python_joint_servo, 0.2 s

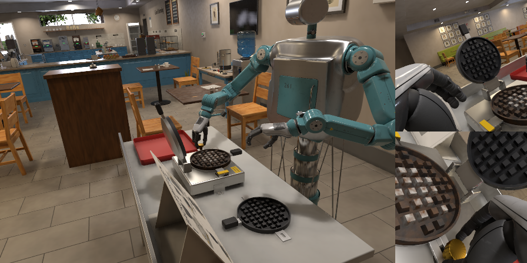R joints 17 45 -25 108 34 -63 22, 468 -287 109, -1 0 -100, 98 19 -1, 19, tips 15 23 125, 15 71 126, 7 43 74. L joints 20 38 -33 118 52 -40 17, 442 68 219, 11 -58 -81, -81 42 -41, 56, tips 15 -11 125, 21 -82 126, 4 -83 125. Torso joints 399. Base. Camera 1176 737 652, -52 -77 -35, -81 58 -6
right.servo_j([0.296, 0.790, -0.444, 1.880, 0.594, -1.092, 0.380])
right.gripper.move(0.019)
right.move_thumb(0.015, 0.023, 0.125)
right.move_index(0.015, 0.071, 0.126)
right.move_middle(0.007, 0.043, 0.074)
left.servo_j([0.351, 0.660, -0.579, 2.067, 0.901, -0.706, 0.304])
left.gripper.move(0.056)
left.move_thumb(0.015, -0.011, 0.125)
left.move_index(0.021, -0.082, 0.126)
left.move_middle(0.004, -0.083, 0.125)
torso.move(0.399)
base.move(0.000, 0.000, 0.000)

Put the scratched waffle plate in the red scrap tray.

right.servo_j([0.273, 0.617, -0.414, 1.932, 0.208, -1.368, 0.796])
right.move_index(0.015, 0.070, 0.126)
right.move_middle(0.007, 0.044, 0.074)
left.move_index(0.021, -0.083, 0.126)
